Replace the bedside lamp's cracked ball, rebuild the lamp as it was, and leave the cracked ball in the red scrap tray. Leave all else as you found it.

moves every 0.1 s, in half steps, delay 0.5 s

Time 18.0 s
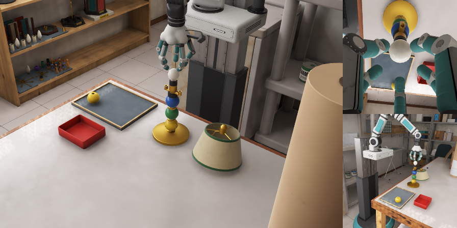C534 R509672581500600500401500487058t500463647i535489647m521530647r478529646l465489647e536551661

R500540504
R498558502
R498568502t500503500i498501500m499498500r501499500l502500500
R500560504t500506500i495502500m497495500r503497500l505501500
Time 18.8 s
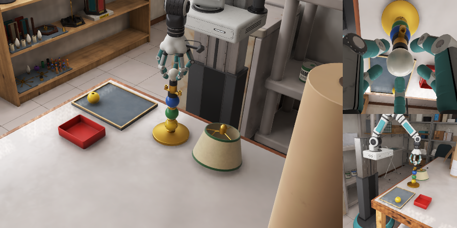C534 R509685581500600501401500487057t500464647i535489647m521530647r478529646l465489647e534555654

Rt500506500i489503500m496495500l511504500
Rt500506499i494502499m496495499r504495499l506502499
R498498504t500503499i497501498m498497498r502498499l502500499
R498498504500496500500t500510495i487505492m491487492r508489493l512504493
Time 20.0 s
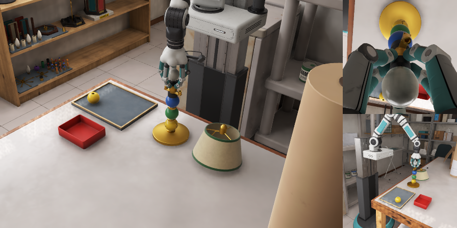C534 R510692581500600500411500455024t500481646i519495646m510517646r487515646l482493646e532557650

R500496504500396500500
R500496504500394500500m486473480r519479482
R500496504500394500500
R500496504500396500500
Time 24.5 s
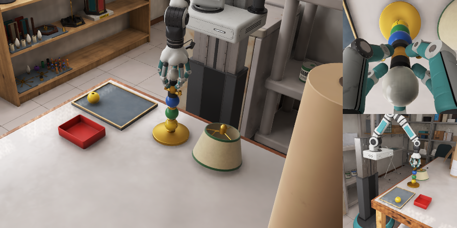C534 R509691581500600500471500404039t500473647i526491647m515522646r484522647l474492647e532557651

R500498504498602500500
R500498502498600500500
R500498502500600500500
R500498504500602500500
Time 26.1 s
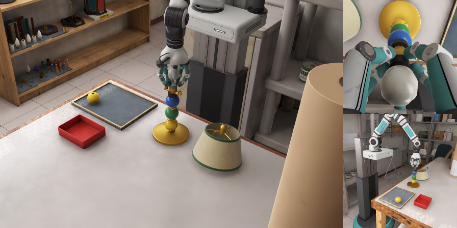C534 R509691581500600500500500600027t500478648i521493648m512518647r487517647l479494648e532557651

R500498504500484500500r517475481l531509479
R500496504500462500500
R500496504500434500500
R500496504500412500500i471509480
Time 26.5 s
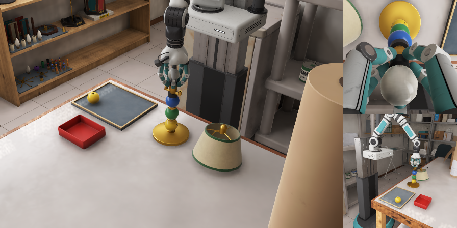C534 R509691581500600500501500600025t500479647i519494647m512516647r489516646l480494647e532557651

R500496504500402500500
R500496504500398500500
R500496504500398500500
R500496504500398500500
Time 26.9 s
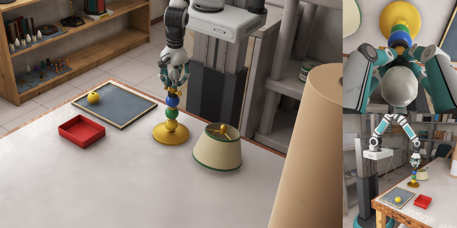C534 R509691581500600500473500596024t500480647i519494646m511516646r489516646l481495647e532557651

R501496506500398500500
R501496506500398500500
R501496506500398500500
R501496506500398500500
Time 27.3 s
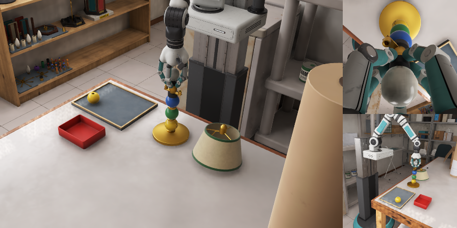C534 R509691581500600500414500551024t500480646i519494646m511516646r489516646l481495647e532557651

R499496506500398500500
R499496506500398500500
R498496504500398500500
R498496504500398500500i471508480m483475480r516474480l530508479
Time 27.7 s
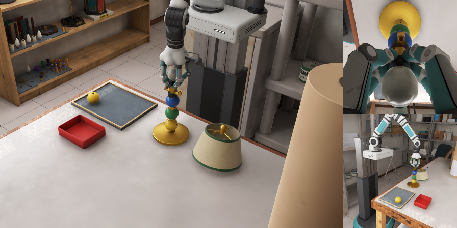C534 R510691581500600500403500475024t500480646i519495646m511516646r489516646l481495647e533557651

R499496506500400500500
R499496506500400500500
R498496504500398500500
R498496504500398500500
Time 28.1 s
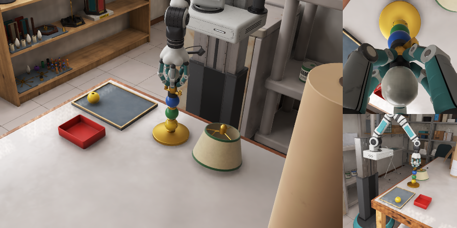C534 R510691581500600500448500414024t500480646i519495646m511516646r489516646l481495647e533557651

R498496504500398500500
R498496504500398500500
R498496504500398500500
R498496504500398500500
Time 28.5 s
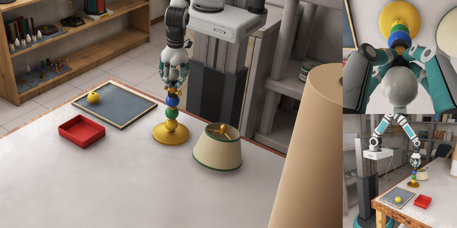C534 R510691581500600500523500403024t500480646i519495646m511516646r489516646l481495647e533557651

R498496504500398500500
R498496504500398500500
R498496504500398500500
R498496504500398500500
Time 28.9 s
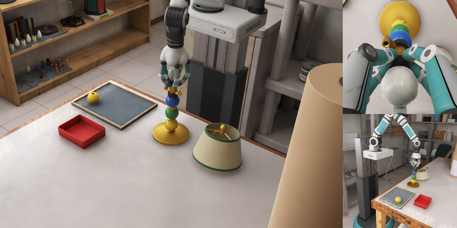C534 R510691581500600500584500446023t500480646i519495646m511516646r489516646l481495647e533557651

R498496504500398500500
R498496504500408500500
R498496504500428500500
R500496504500452500500t500512494i483504491m490485491r509485491l518505490
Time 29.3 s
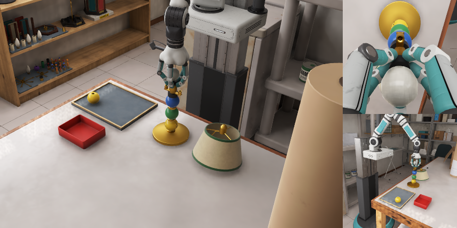C534 R510691581500600500598500521023t500480646i518495646m511516646r489516646l481495647e532557651

R500496504500478500500t500501499i498500499m499498499r501498499l502501499
Rt500499500i501500500m500501500r500501500l499500500
Rr500501500
Rt500500499i500500499m500500499l500500499
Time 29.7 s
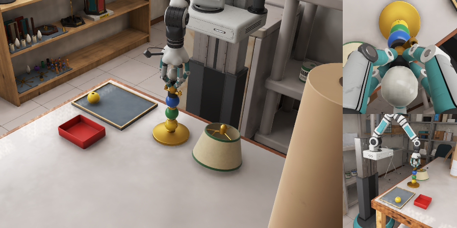C534 R509691581500600500563500578023t500480647i518494646m511516646r488516646l481495647e532557651

Rt500500499i500500499m501500499r500500499l500500499
Rt500496499i504499499m503503499r498503499l497499499
Rt500494500i506498500m504505500r496505500l495498500
Ri505498500m503504500r497504500l496498500
Rt500499500i502499500l498499500
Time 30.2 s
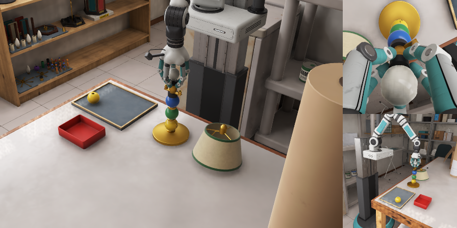C534 R510691582500600500555500583028t500477647i521493647m512518647r487518647l478494647e533557651

R498498502500510500500
R498498504500530500500
R498498504500556500500
R500498502498582500500
R500498502498596500500
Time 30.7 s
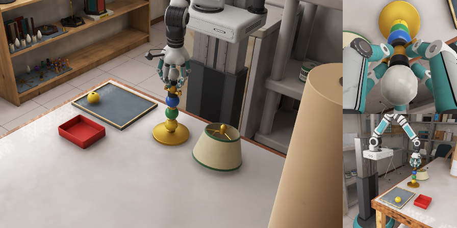C534 R510691582500600500555500583039t500472647i526492646m515522646r484522646l474492647e533557651

R500498504500600500500
R498498504500602500500
R498498502500602500500
R500498504500602500500
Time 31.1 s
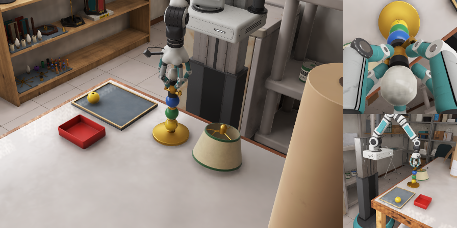C534 R509691581500600500584500555039t500473646i526492646m516522646r484522646l474492647e533557651

R500498504500602500500
R500498502500602500500
R498498502500602500500
R498498504500602500500
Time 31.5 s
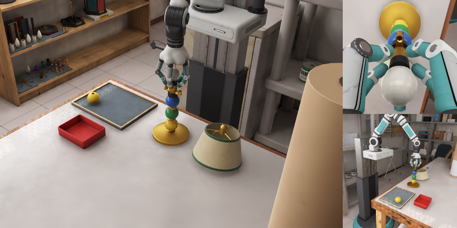C534 R509691581500600500598500481039t500473646i526492646m516522646r484522646l474492647e533557651

R500498504500600500500
R500498504498600500500
R500498502498602500500
R498498502500602500500
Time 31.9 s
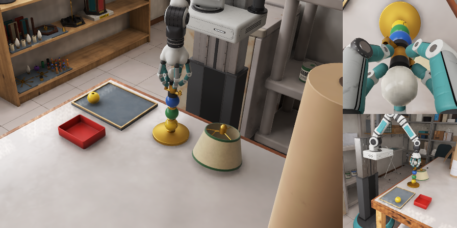C534 R510691581500600500556500417039t500473646i526492646m516522646r484522646l474492647e533557651

R498498504500602500500
R498498504500602500500
R500498504500602500500
R500498502498602500500
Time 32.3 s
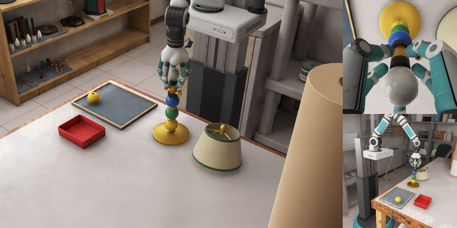C534 R510691581500600500482500402039t500473646i526492646m516522646r484522646l474492647e533556651

R500498502498602500500
R498498504500600500500
R498498504500600500500
R500498502498602500500
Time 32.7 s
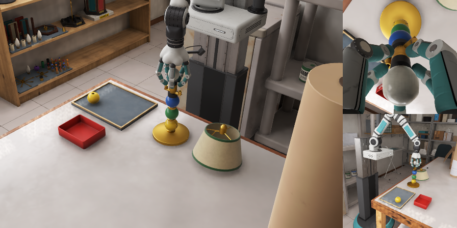C534 R509691582500600501418500442039t500473646i526492646m516522646r484522646l474492647e533557651

R500498502498602500500
R500498504500602500500
R498498504500602500500
R498498504500602500500
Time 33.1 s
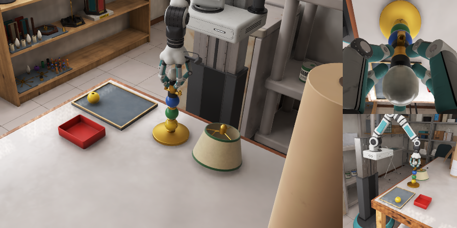C534 R509691582500600501401500516039t500473646i526492646m516522646r484522646l474492647e533557651

R500498504500596500500t500502500i499500500m500499500r501499500l502500500
R500498502498578500500t500505500i495501500m498496500r503496500l506501500
R500498502498556500500t500508500i492502500m496493500r505494500l509503500
R500498504500530500500t500510500i490503500m494492500r506492500
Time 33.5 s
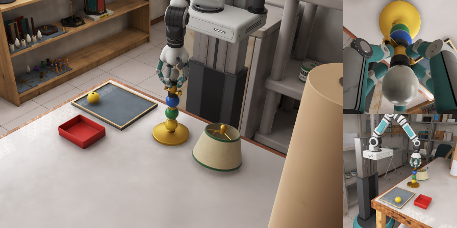C534 R509691582500600500441500581039t500473646i526492646m516522646r484522646l474492647e533557651

Rt500500501i495502500m497497500r503496500l506502499
Rt500502499i498501499m499499499r501499499l504501498
Rt500511493i486505491m492489492r507489492l515504491
R498500504500494500500t500519489i476508484m486481485r513481485l525508484
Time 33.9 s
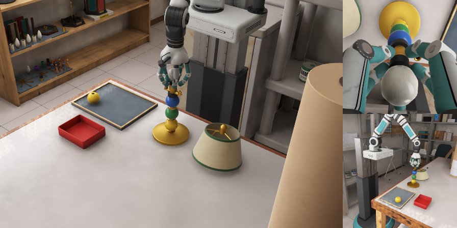C534 R510691581500600500497500600031t500478647i522493647m514519646r486519646l479493647e533557651

R498498504500476500500t500522486i471510479m483477481r516477481l530509479
R498498504500452500500t500521487i472509481l529509480
R498496504500424500500r516478482
R498496504500406500500
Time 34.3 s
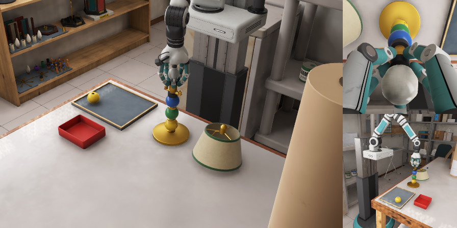C534 R510691581500600500501500600026t500479647i520493647m512516646r488516646l481494647e533557651

R498496504500398500500m485477482
R498496504500396500500
R498496504500396500500
R498496504500398500500
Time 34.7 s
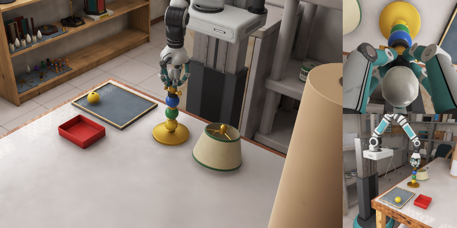C534 R510691581500600500466500594024t500480646i519494646m511516646r488515646l482494646e533557651

R498496504500398500500
R498496504500396500500
R500496504500398500500
R500496504500398500500
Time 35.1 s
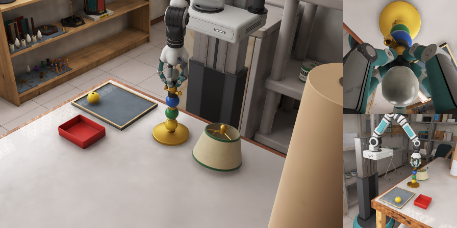C534 R510691581500600500410500544024t500480646i519494646m511516646r489516646l482494646e533557651

R500496504500398500500
R500496504500398500500
R500496504500398500500
R500496504500398500500
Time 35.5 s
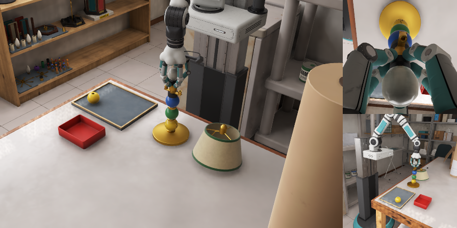C534 R510691581500600500405500468024t500481646i519494646m512516646r489516646l482494646e533557651

R500496504500398500500t500520488i472508481m485476482r517478483
R500496504500398500500
R500496504500398500500
R500496504500398500500
